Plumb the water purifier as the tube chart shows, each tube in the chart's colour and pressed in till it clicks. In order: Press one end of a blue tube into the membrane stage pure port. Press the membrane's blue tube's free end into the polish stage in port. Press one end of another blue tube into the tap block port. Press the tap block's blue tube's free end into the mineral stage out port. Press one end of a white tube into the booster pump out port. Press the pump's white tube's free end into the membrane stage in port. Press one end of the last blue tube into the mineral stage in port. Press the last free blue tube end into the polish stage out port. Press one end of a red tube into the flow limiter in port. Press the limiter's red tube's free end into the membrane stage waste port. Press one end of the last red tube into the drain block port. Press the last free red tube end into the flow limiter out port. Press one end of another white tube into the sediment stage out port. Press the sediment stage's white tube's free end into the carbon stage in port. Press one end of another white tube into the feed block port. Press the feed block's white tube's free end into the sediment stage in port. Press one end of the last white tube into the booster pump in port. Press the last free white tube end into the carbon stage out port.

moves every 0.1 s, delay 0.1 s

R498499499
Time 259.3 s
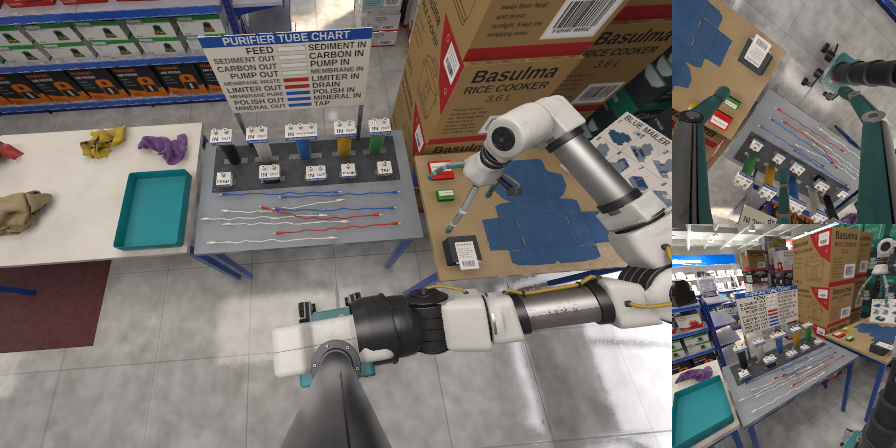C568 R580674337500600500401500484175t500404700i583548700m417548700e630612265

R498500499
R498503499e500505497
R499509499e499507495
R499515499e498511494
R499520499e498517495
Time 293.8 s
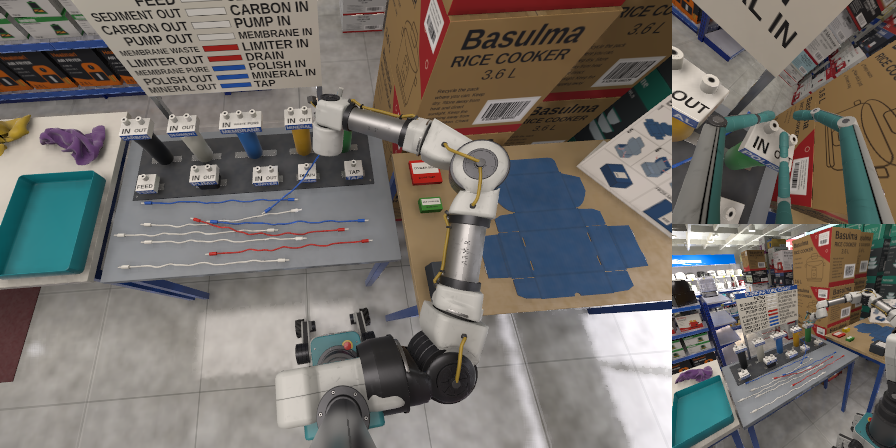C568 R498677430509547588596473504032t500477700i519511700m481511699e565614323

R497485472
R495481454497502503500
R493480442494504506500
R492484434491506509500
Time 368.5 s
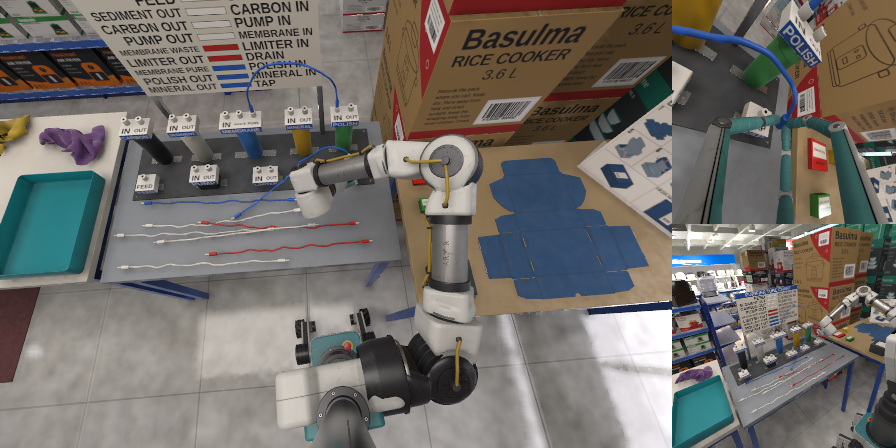C568 R510701388539550577590463478005t500488697i502507696m496507696e550607322

R508509521518505517500
R508510521517504517500
R508512519515504515500
R505514514511502511500
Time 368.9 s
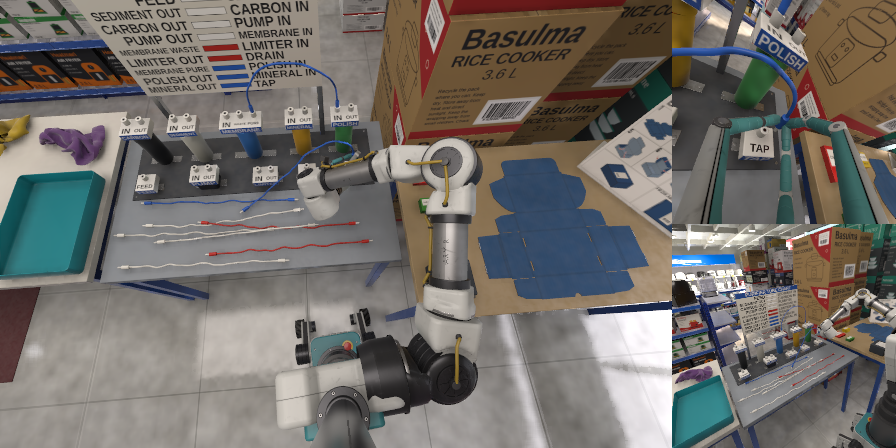C568 R513704395535541584594487467005t500488697i502507696m496507696e553613324

R503516507507501507500
R501513502
hold
hold
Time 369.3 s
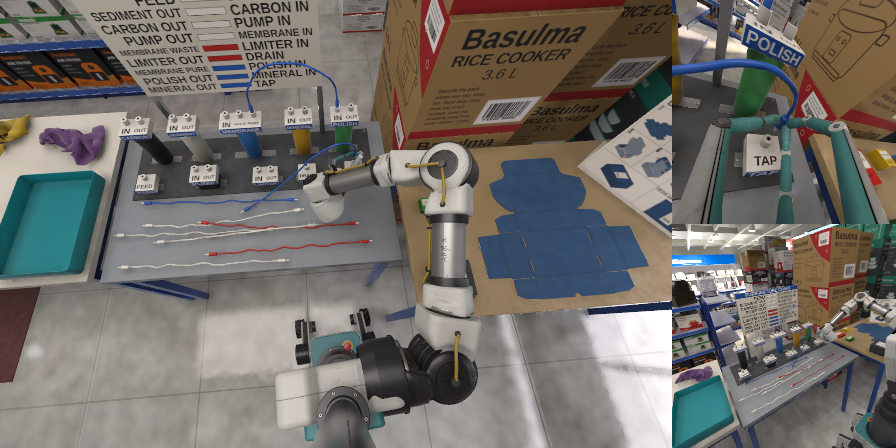C568 R514709399533536587593500465005t500488697i502507696m496507696e554619326

hold
hold
R498502498496499499500
R497506498493498498500
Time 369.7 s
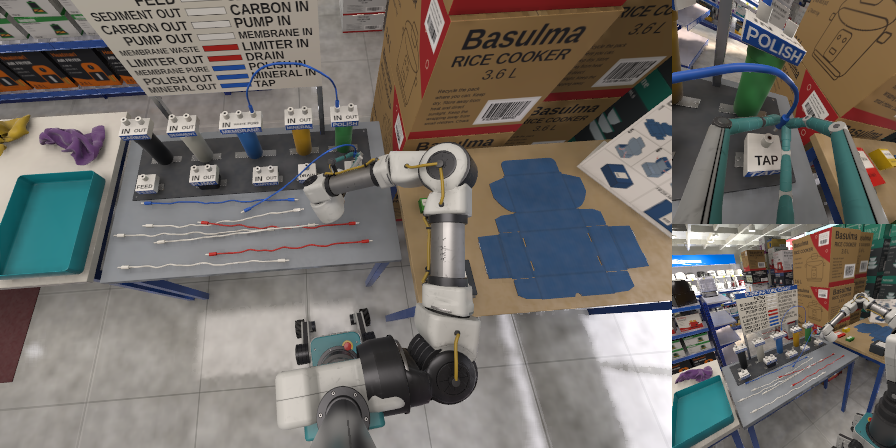C568 R514709399533536587594500465005t500488697i502507696m496507696e553620326

R498509498493499498500
R498510499
R500509501
R500506502
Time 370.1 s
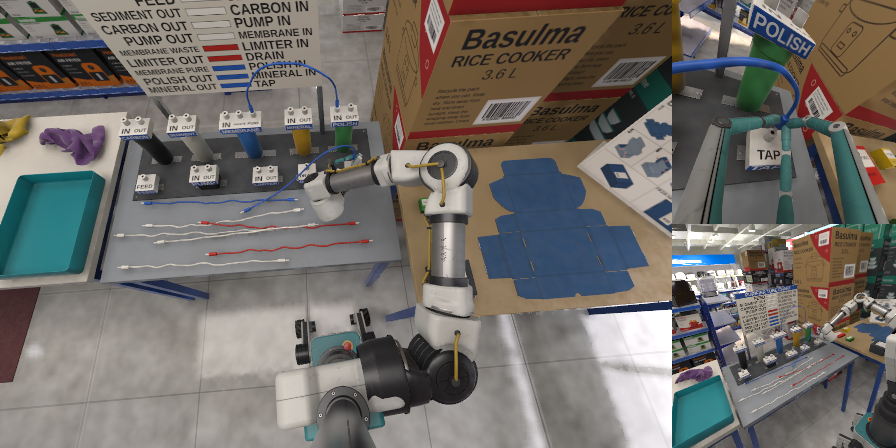C568 R514713399533541585594496466005t500488697i502507696m496507696e554620327

R500505501
R500504499
R499503498
hold
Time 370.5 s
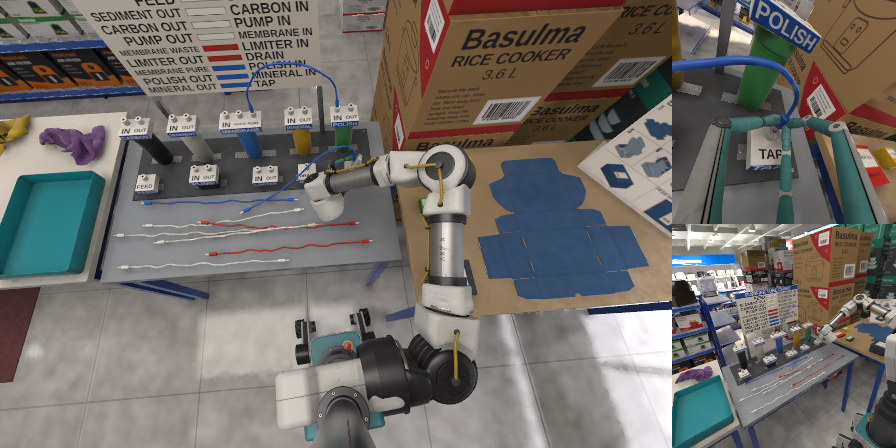C568 R514715400533541585594496466005t500488697i503507696m496507696e554622327

hold
hold
hold
R500504498
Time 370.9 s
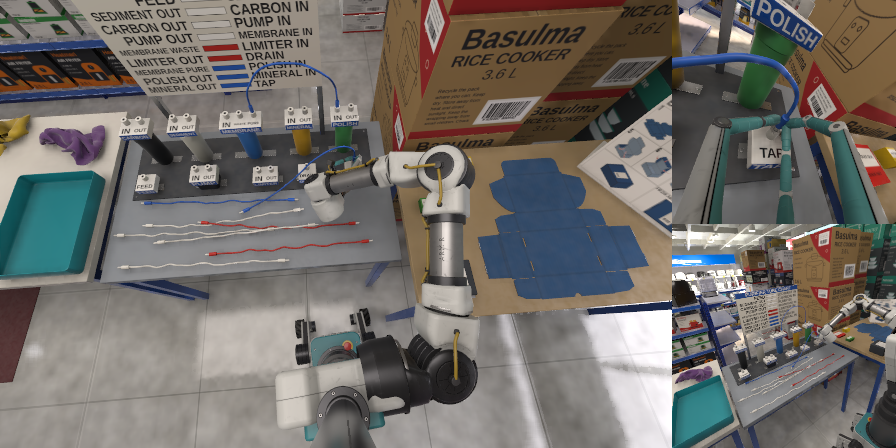C568 R514715400533541585594496466005t500488697i503507696m496507696e553622327

R501509498
R501513498e495507502
R500515499e496510503
R500515498e496511503
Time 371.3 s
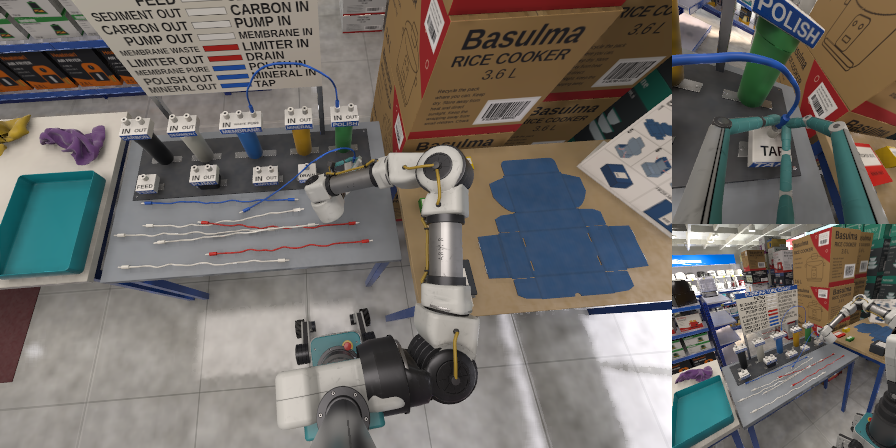C568 R514717400533541585594496466005t500488697i503507696m496506696e553624328

R500517499e496511503
R501514499e497508502
Rt500535484i461473474e500508502
R501510499
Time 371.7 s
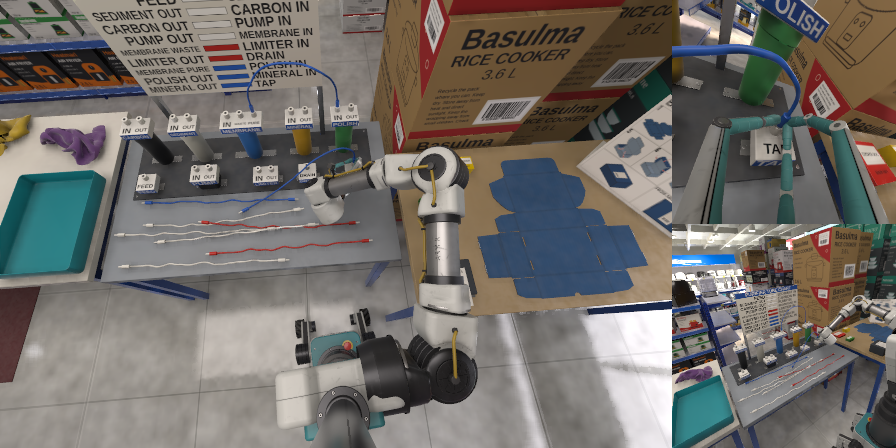C568 R514719401533540586594497466005t500489697i505507697m499507696e552625329

hold
Rm532474477
Rt500532486i460474474m531475478
R502505501
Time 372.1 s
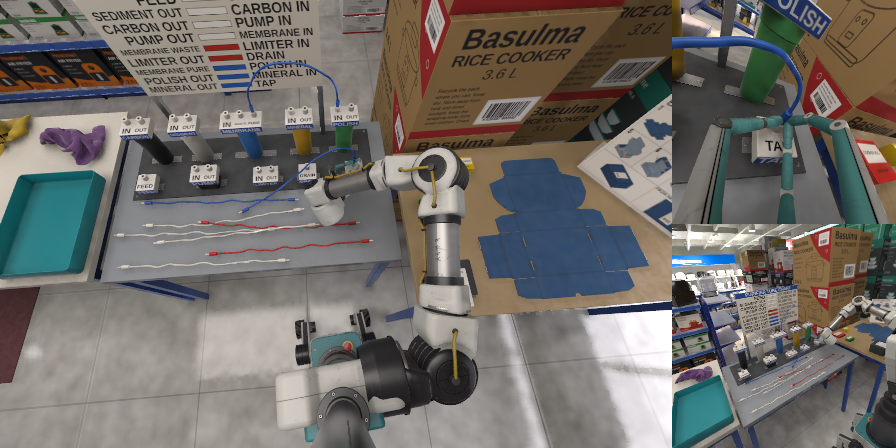C568 R514720400532541585594497466004t500491695i507507698m501507695e552626329

R502502502t500532486i459473473m532474477
R501499502
R501496502
R501494502
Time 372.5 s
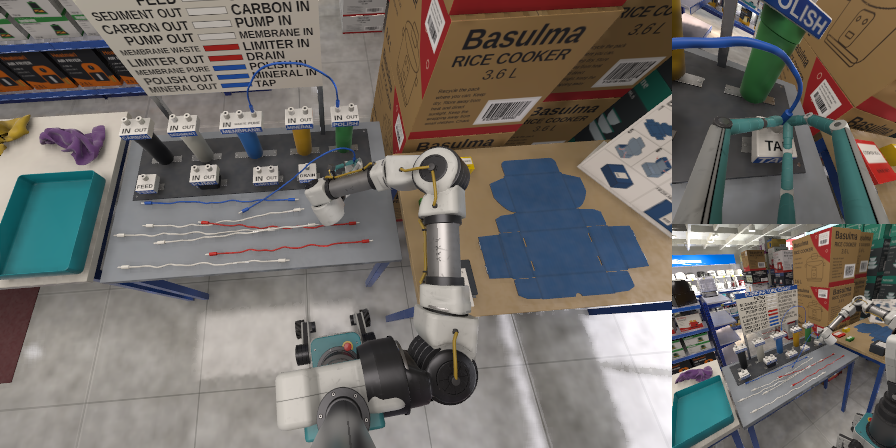C568 R514720399532541585594496466004t500491695i507507698m501507695e552625329

hold
hold
hold
hold
